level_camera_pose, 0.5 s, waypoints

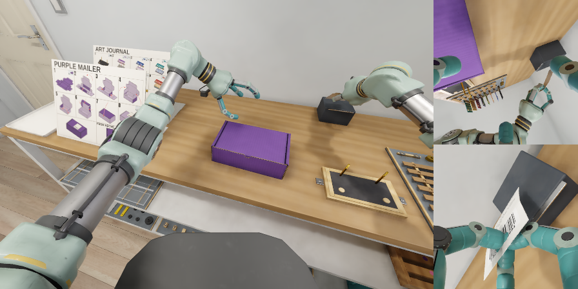R 498 320 623, 26 57 78, -17 82 -54, 0, tips 0 -10 132, 6 3 132, -5 3 132. L 94 307 555, 76 64 8, -10 -1 100, 100, tips 0 58 147, 50 -29 147, -50 -29 147. Base. Head 0 43. Camera 474, 0 68 73, 100 0 0
R625580406526557578483582446000t500500500i500500500m500500500 L524577389576564508490499600100t500500500i500500500m500500500 B500500500 E500500

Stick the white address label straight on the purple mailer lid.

R596580389526557578481582446006t500513490i481490482m518490483 L523577389576564508490499600100
